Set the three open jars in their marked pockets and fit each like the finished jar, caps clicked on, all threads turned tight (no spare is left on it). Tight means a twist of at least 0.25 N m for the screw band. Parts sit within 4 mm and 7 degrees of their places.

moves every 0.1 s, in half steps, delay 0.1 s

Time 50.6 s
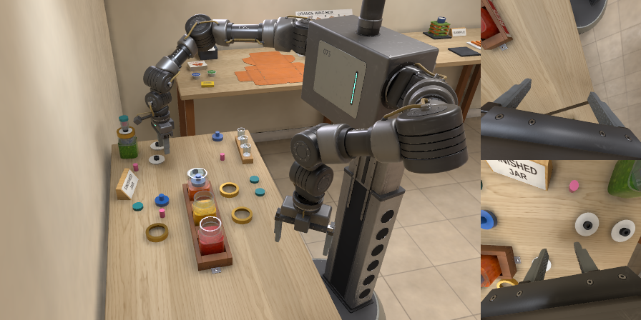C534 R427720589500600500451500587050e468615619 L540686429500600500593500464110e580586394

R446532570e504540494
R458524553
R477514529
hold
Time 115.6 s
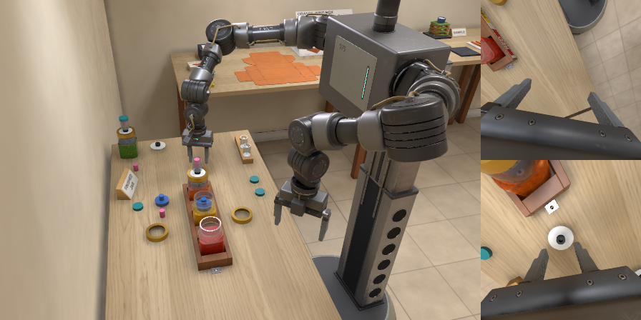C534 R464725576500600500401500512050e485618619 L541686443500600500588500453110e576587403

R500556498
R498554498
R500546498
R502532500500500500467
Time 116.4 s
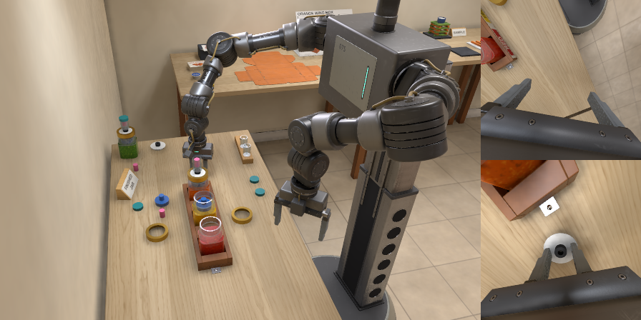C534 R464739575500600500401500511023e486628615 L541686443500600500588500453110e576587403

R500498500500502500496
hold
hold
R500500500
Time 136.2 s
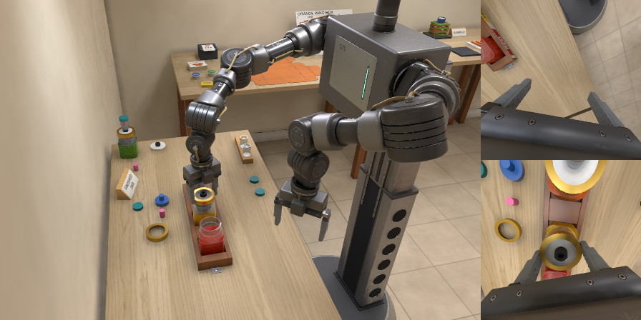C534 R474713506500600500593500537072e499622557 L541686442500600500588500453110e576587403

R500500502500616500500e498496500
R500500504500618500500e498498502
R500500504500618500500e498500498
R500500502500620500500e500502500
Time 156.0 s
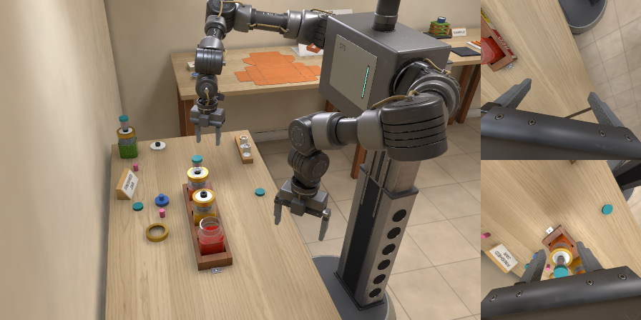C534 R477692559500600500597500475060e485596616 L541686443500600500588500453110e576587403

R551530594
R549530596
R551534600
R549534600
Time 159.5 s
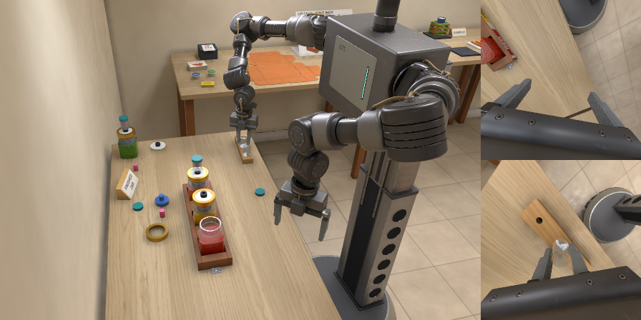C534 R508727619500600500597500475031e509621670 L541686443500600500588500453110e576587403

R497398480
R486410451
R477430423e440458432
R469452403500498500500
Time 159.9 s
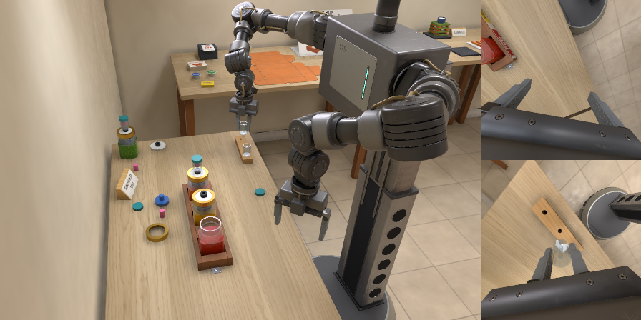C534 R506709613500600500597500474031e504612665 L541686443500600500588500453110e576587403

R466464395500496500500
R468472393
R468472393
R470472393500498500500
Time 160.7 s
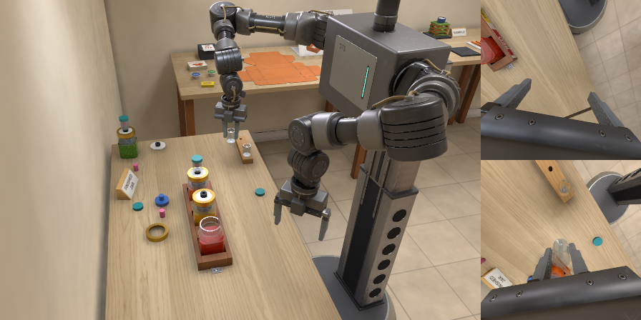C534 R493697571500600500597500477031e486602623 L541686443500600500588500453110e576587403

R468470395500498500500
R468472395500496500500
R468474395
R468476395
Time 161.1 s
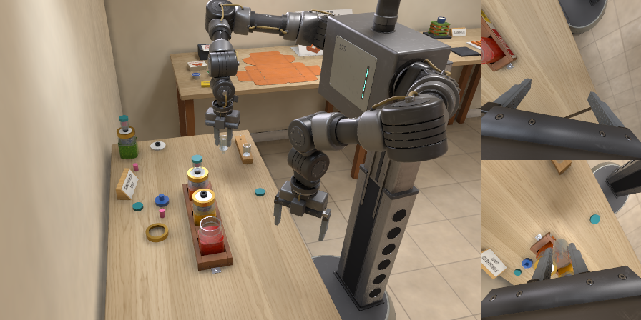C534 R487691550501600500598499479031e485597603 L541686443500600500588500453110e576587403

R468478393498498502500
R468488393e518494395
R468498391500498502500
R468508393500498500500
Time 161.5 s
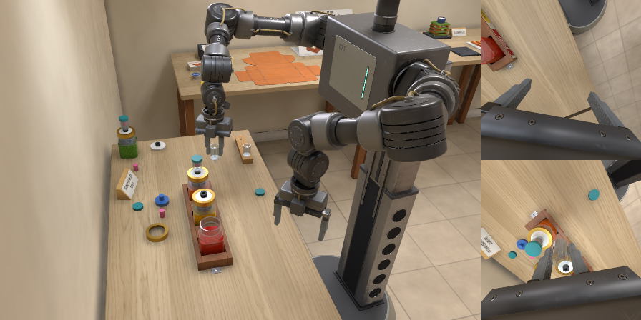C534 R480688529500600500598500480031e488596582 L541686443500600500588500453110e576587403

R468510395
R471510411500498502500
R478506431
R487504462
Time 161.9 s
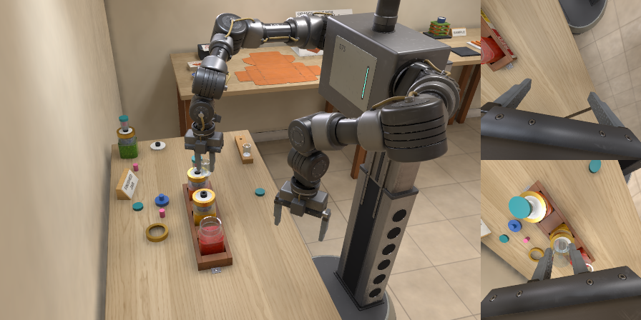C534 R474690510500600500598500482031e496600562 L541686442500600500588500453110e576587403

hold
R498500502498500500500
hold
hold
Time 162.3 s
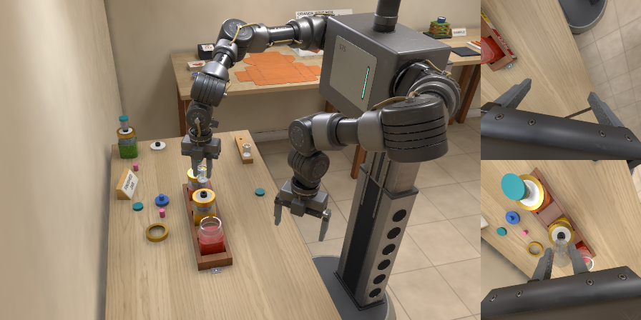C534 R473690506500600500598500482031e497601560 L541686443500600500588500453110e576587403

R502522500
R504540500
R504544500
R500530502
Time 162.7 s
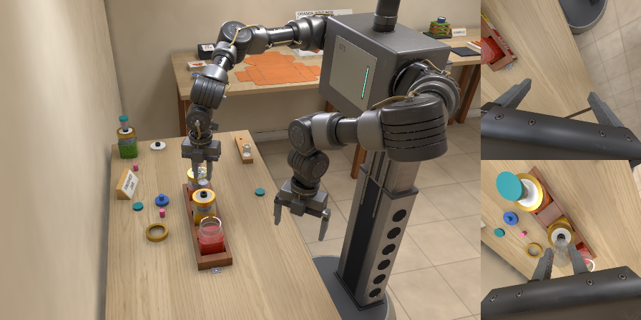C534 R474695506500600500598500482031e497605560 L541686442500600500588500453110e576587403

R500524502
R500526502
R500528500
R500526500
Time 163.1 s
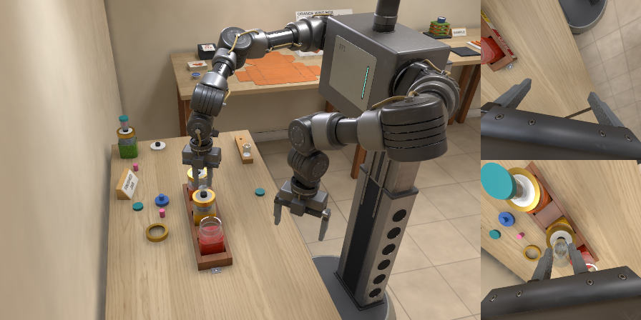C534 R474700506500600499598500482031e497608559 L541686443500600500588500453110e576587403

hold
R500506502
R500500502
hold
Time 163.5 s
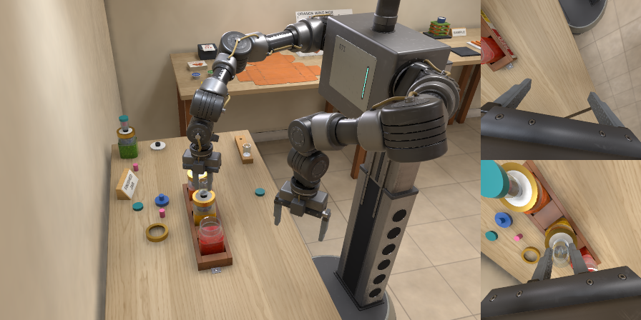C534 R474703506500600499598500482031e497610559 L541686442500600500588500453110e576587403

hold
R500500502502500500513
hold
hold
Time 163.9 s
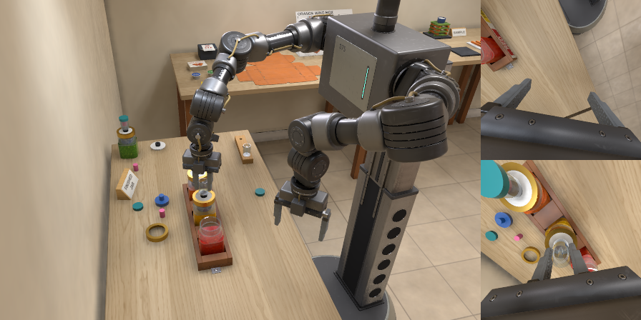C534 R474703507500600500598500482043e497610558 L541686442500600500588500453110e576587403

hold
R502490500
R500470500
R500448500e494456508
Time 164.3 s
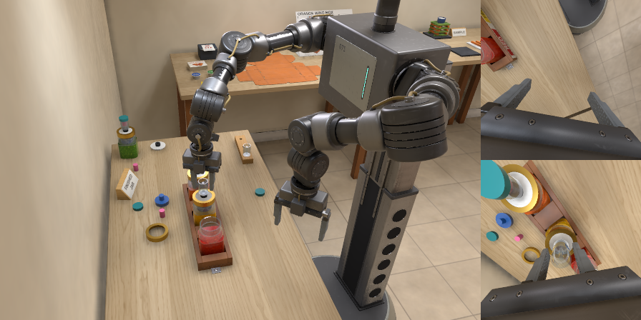C534 R474701507500600500598500482044e497608559 L541686443500600500588500453110e576587403

R500432500
R500432500
R500442500
R502466502
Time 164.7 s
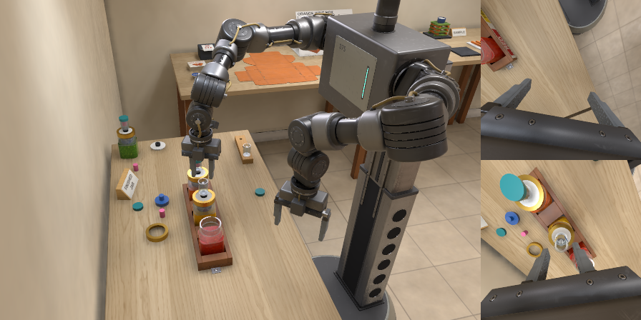C534 R474688506500600500598500482044e497599560 L541686443500600500588500453110e576587403

R500484500
hold
hold
hold
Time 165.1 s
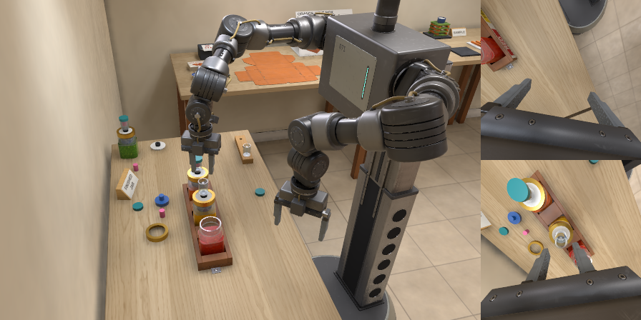C534 R474686506500600500598500482044e497598560 L541686443500600500588500453110e576587403

B501500501
B508500506
B522500516
B537501527
B549502535
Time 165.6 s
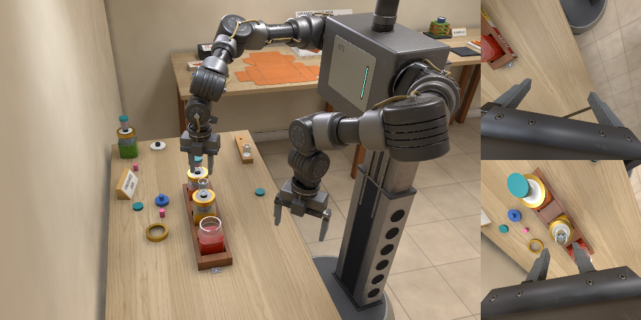C534 R471685502499600500599501484044e489598553 L540685440499600499590500456110e575587399

L490508490 B555502539
R496504494 B556502539
R502500498 B550502536
B540501530
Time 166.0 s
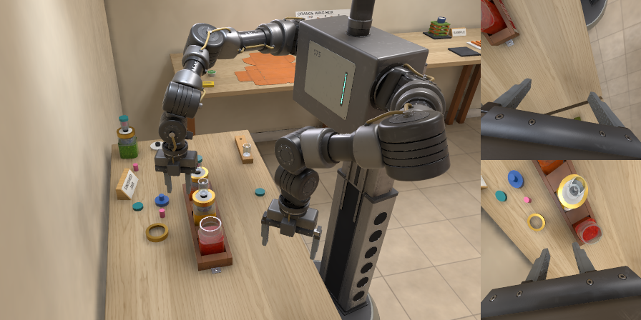C534 R455687476500600500600500495044e469598530 L530687421500600500594500466110e572587387

B527501519
R506494510 L506494508
hold
hold
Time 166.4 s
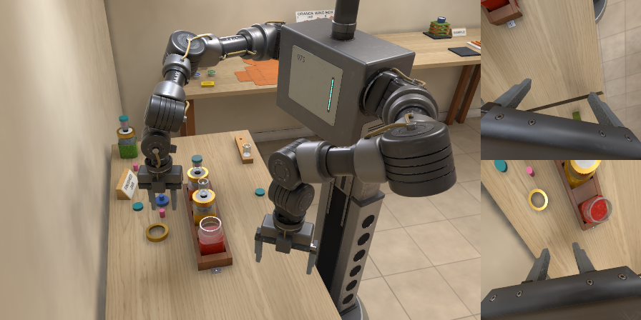C534 R450687465500600501600500500044e464598523 L528687414500600500595500470110e571587383

hold
hold
hold
R485512526
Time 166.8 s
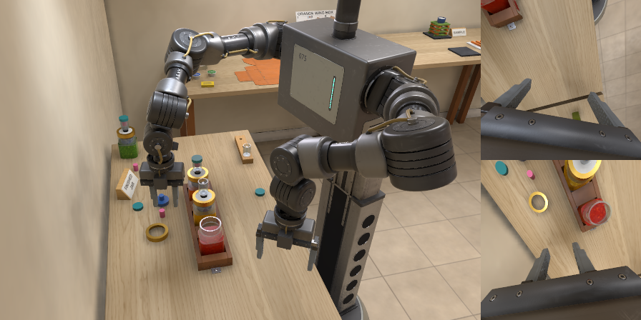C534 R451686466500600500600500500044e464598523 L529686415500600500595500470110e571587383

R474518561500500500503
R463526595
R458528607
R454532608
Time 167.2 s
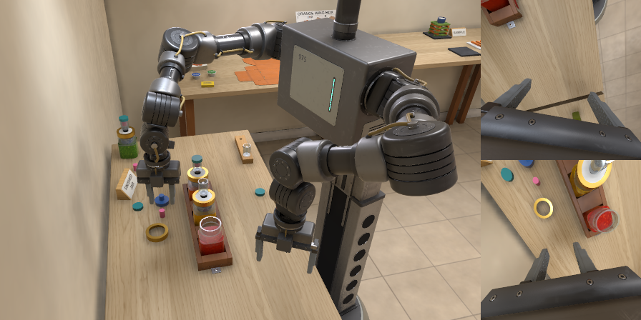C534 R446690478500600500600500500047e454599537 L529686415500600500595500470110e571587383

R454534606500502500500e455506595
R456534603
R456530605
R456532607
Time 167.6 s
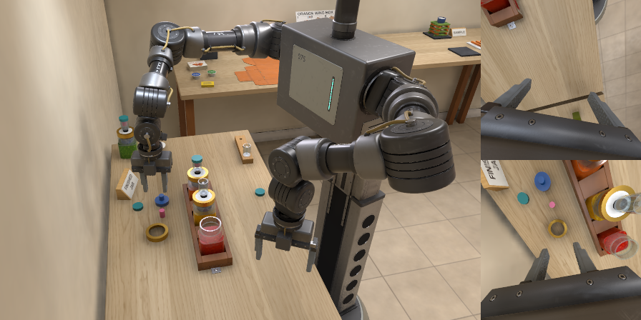C534 R437697499499600500600501499047e445601556 L528686415500600500595500470110e571587383

R454532608
R454534608
R454532606e487510588
R454532606e493512582
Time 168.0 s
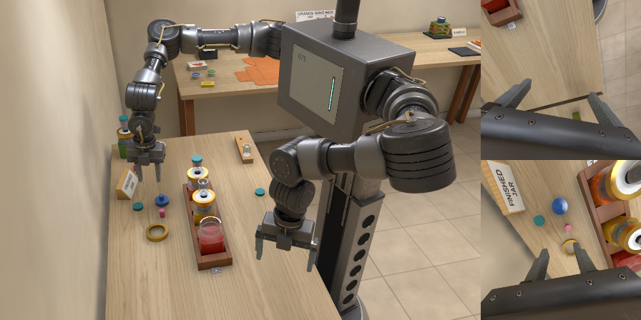C534 R428703520500600500600500499047e442605574 L528686415500600500595500470110e571587383

R454532604500502500500e495510580
R454532606
R454530606
R456534607
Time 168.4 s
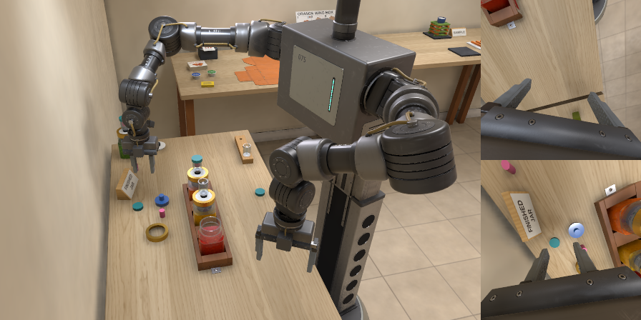C534 R418709541500600500600500498047e441607589 L528686415500600500595500470110e571587383

R454534604
R454532604
R454530604
R456532607
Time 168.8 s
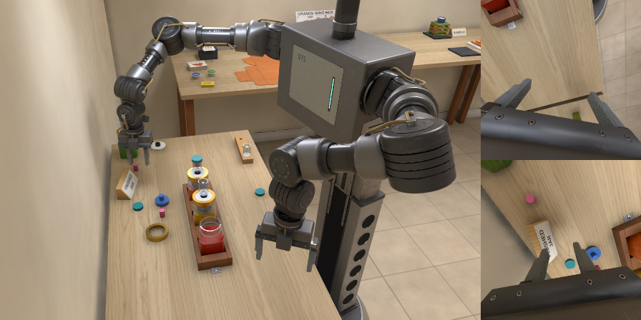C534 R409716561500600500600500498047e443611601 L528686415500600500595500470110e571587383

R456532605500502500500
R461528591e511532532
R470520569e509530524
R485512537
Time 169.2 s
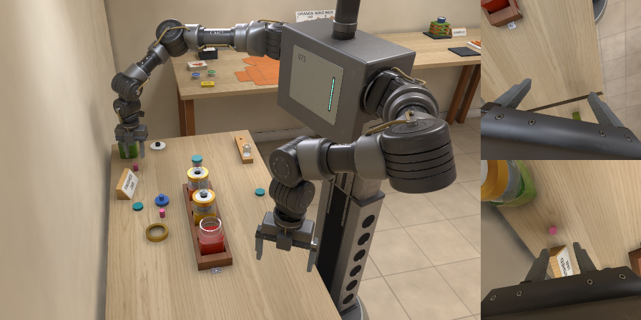C534 R401722581501600500600499498047e444617608 L528686415500600500595500470110e571587383

R496504514502500502500
hold
hold
hold
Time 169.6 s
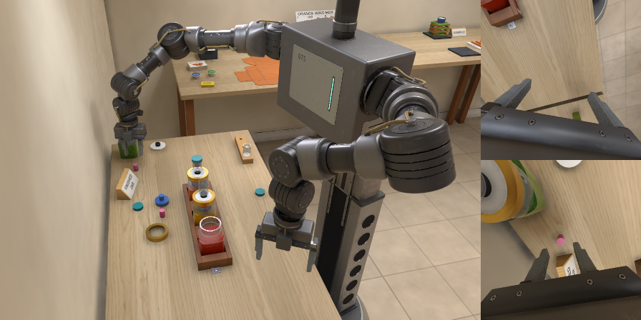C534 R400723584500600500600500498047e445618609 L528686415500600500595500470110e571587383

R498520498500498500500
R498540496500494500500
R498554496500494500500
R498550498500496500500
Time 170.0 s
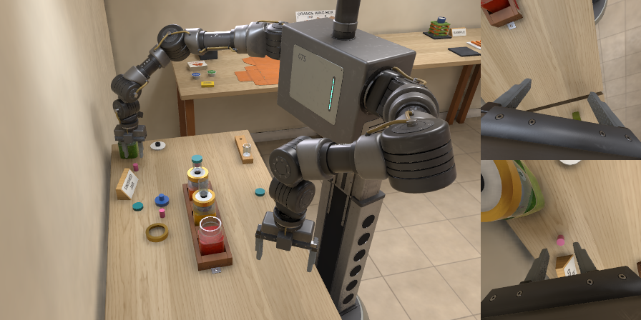C534 R400728583500600500600500500047e445622606 L528686415500600500595500470110e571587383

R500542498
R502530500500500500468
R502516500500504500500
R500506500500508500500
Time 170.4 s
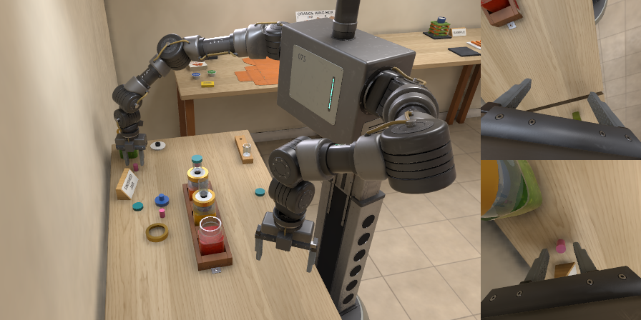C534 R400735583500600500600500501035e445627603 L528686415500600500595500470110e571587383

hold
R500500500500502500495
hold
hold
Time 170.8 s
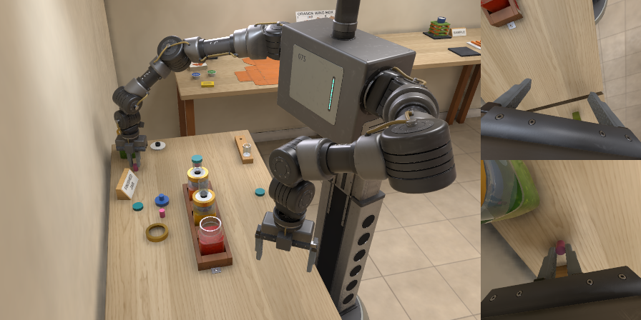C534 R400736583500600500600500498018e445628602 L528686415500600500595500470110e571587383

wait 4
R502500502
hold
hold
hold
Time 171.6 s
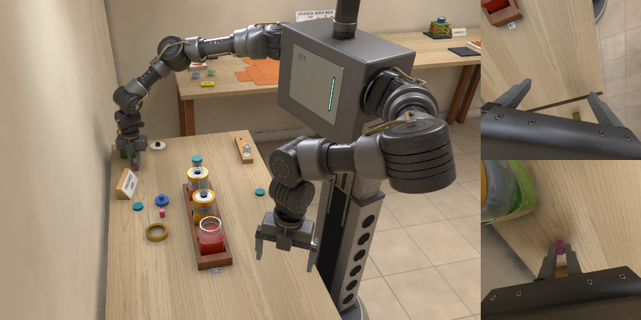C534 R400736583500600500600500498018e445627603 L528686415500600500595500470110e571587383

R500466500
R502434498
R508406490
R523402479
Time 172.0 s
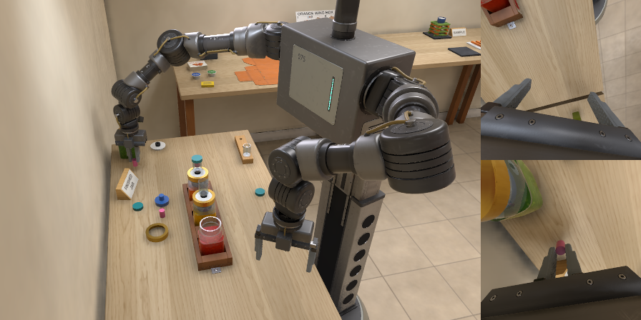C534 R400725583500600500600500498018e445620608 L528686415500600500595500470110e571587383

R542414455e503440526
R560434436e504454514
R573452422e500466502 Le500498500
R575458421e496476492
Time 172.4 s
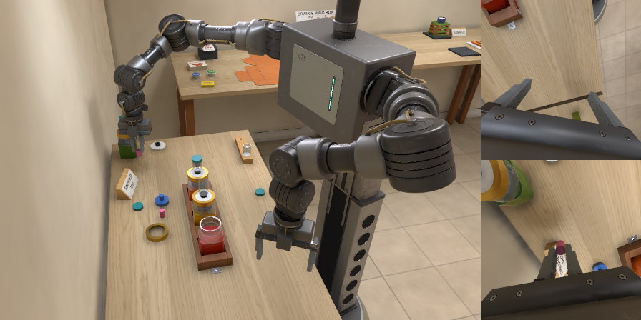C534 R411711572499600500600501498018e445610612 L528686415500600500595500470110e571586383

R577462421e493478482
R577460421e491478476
R577460421e491480464
R577462421e489482458
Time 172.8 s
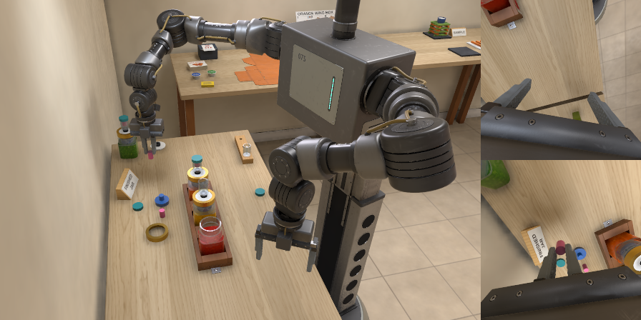C534 R426703557499600500600501498018e444606607 L528686415500600500595500470110e570586383

R575462419e490482448
R575462421500498500500e490482440
R577462421e490480436
R577458421e492464428
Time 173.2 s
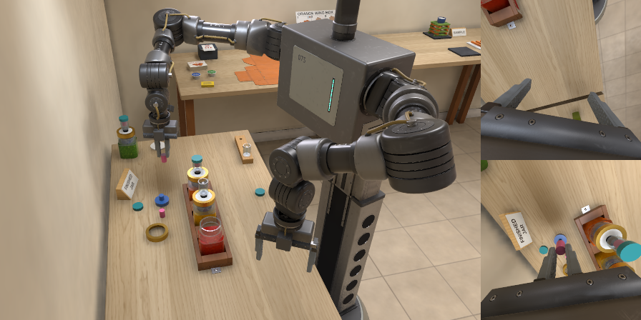C534 R440696541499600500600501499018e442602596 L528686415500600500595500470110e571586383

R577460421e497454416
R577460421e501456412
R577462421500500498500e505466412
R577462419e511460408
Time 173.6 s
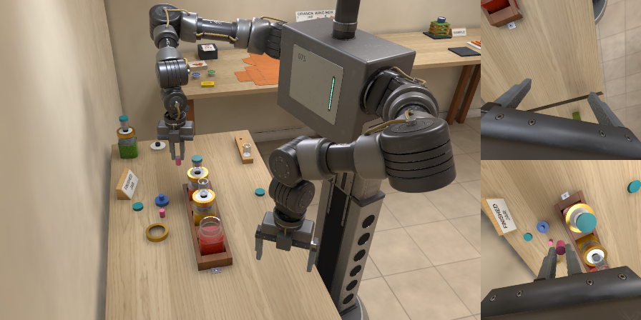C534 R456688525499600500600501499018e442594579 L528686415500600500595500470110e570586383

R577468421e519456401
R577472423e525460399
R566482432e523480415
R552490446e520494433
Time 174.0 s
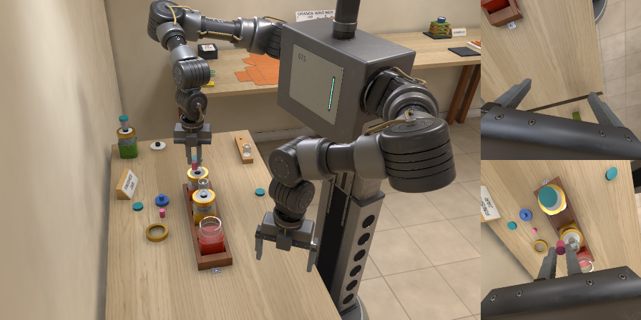C534 R470682510499600500600501499018e447587559 L528686415500600500595500470110e570586383

R529498469e511500462
hold
hold
hold
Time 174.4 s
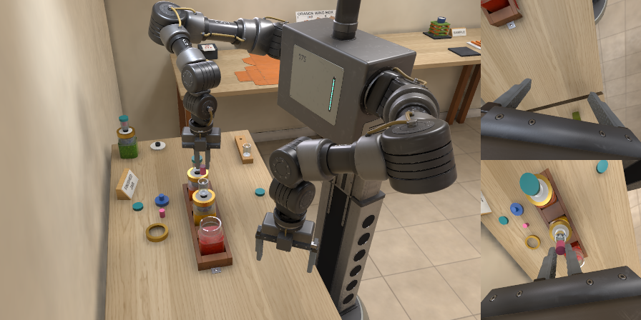C534 R474682506500600500600500498018e448587555 L528686415500600500595500470110e571587383

R500500502500498500500
hold
hold
R500520498
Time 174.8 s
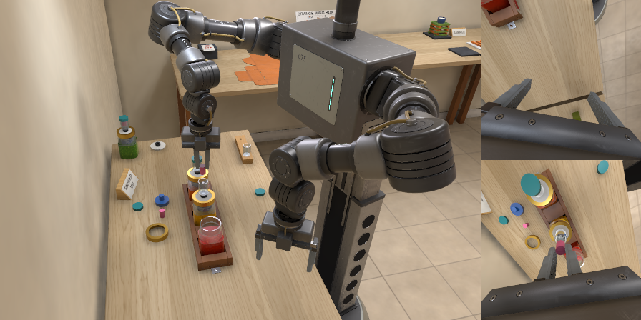C534 R474682506500600500600500499018e448587555 L528686415500600500595500470110e571586383

R500542496
R500554498
R498550498
R498540500
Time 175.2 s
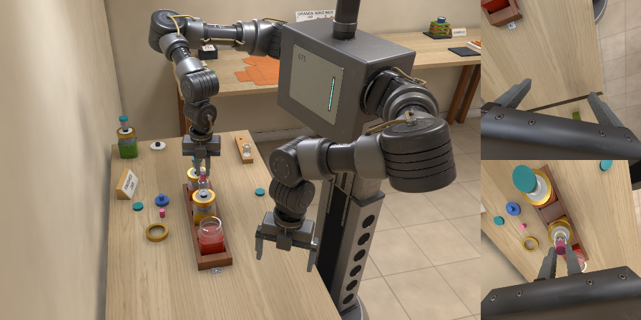C534 R474691506500600500600500499018e447594553 L528686415500600500595500470110e571586383

R502530500
hold
hold
R498500500
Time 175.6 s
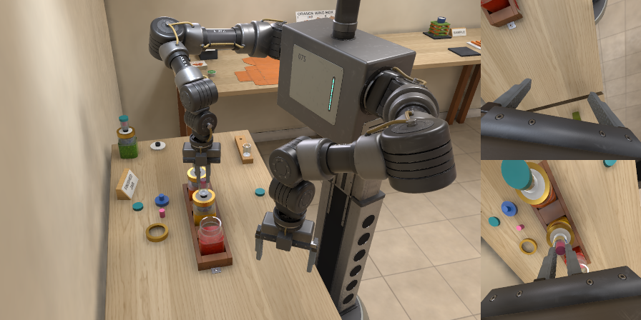C534 R474695506500600500600500499018e447598552 L528686415500600500595500470110e571586383

hold
hold
hold
R502500502500500500511
hold
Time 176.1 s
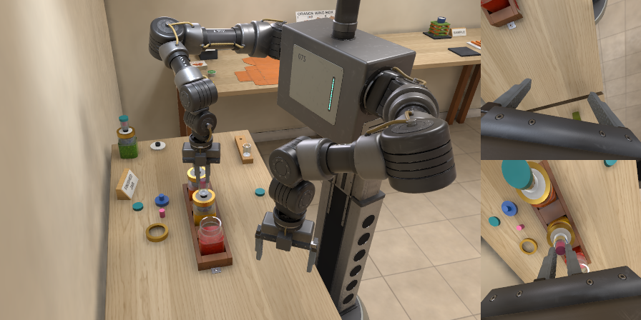C534 R474695506500600500600500499018e447598552 L528686415500600500595500470110e571587383

hold
hold
R498494500
R492472504
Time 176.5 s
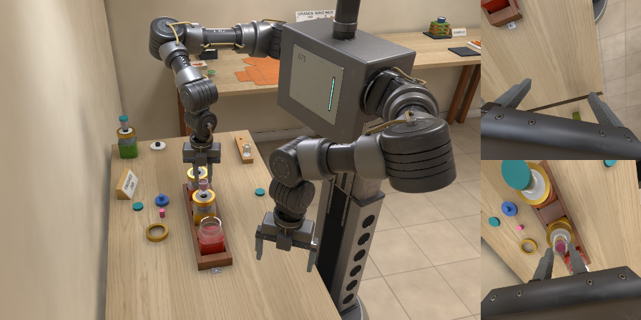C534 R474695506500600500600500499029e447598552 L528686415500600500595500470110e571587383

R482452513500496500517
R455458532500492500500e490464552
R430484550500488500500e484482571
R418520557500488500500e481506573
